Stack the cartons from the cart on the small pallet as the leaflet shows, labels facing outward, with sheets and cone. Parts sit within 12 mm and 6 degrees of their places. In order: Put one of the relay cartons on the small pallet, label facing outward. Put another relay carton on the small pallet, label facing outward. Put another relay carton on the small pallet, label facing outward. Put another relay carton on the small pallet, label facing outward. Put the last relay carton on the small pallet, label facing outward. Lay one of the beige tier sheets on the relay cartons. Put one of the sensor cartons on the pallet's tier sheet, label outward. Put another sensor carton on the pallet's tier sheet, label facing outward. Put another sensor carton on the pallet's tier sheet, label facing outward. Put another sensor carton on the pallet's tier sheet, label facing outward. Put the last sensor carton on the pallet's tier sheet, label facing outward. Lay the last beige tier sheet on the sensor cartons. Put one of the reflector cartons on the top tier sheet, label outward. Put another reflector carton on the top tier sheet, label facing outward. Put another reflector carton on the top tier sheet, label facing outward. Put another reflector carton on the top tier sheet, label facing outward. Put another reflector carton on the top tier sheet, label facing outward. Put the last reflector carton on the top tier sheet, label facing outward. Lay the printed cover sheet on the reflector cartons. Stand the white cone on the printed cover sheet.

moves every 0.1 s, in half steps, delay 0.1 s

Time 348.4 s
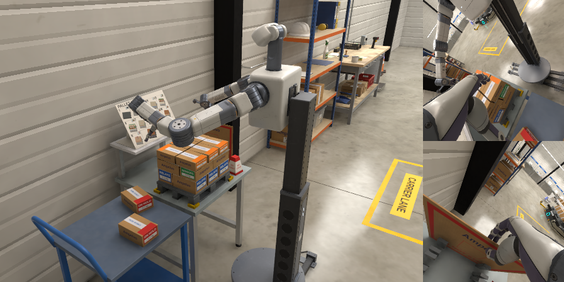C524 R499729833499600500558501582016t515531624i524562626m506563625r490540566l478539559e553645781 L434679651493599510410498456096t515528614i521379614m504378615r487378612l472382591e467642582

Rt500504500i500494500m500495500
Rt499504500i500494500m500495500
Rt499504500i500494500m500495500
Rt500504500m500494500
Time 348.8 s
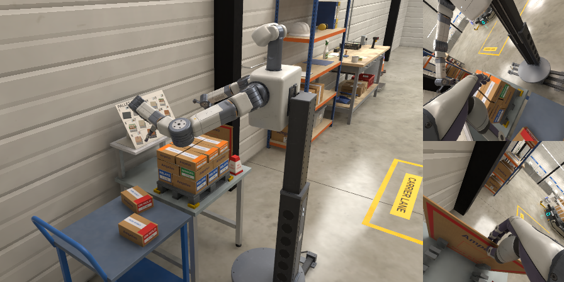C524 R499729833499600500558501582005t515535624i524554626m506556626r490540566l478539559e553645781 L434679651493599510410498456096t515528614i521379614m504378615r487378612l472382591e467642582

Rt500504500i500497499m500495500
Rt501504499i499496499m500498499
Rt501513495i498492497m499495496r500500498l501500498
Rt503522491i497488495m499491494r500500497
